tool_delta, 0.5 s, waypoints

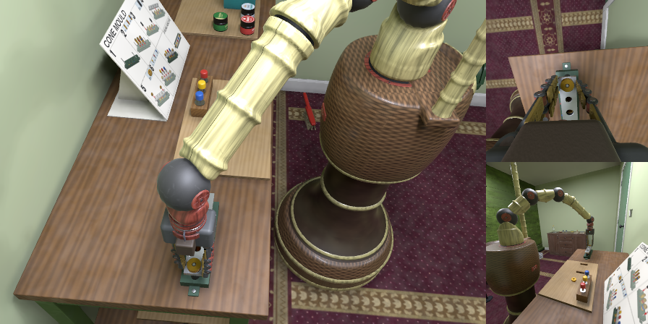R -69 743 336, 0 100 -1, -100 0 10, 40. Base. Camera 835, 4 77 64, 100 -5 0

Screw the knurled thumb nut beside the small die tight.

R500500500500500361500 B500500500
